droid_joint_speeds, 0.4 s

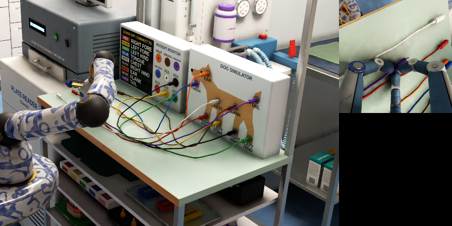R joints 67 69 110 122 -46 69 22, 404 112 6, 1 50 -87, 82 49 29, 10, tips 0 -13 132, 12 8 130, -10 6 132. Torso joints 368. Base. Camera -543 -1580 842, 57 72 -40, 80 -60 5

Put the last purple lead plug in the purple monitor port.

[0.01, -0.03, 0.05, -0.04, 0.05, 0.04, -0.01, 1.00, 0.000, 0.007, -0.002, -0.008, -0.005, -0.004, 0.008, -0.005, -0.004, 0.001, 0.000, 0.000, 0.000]
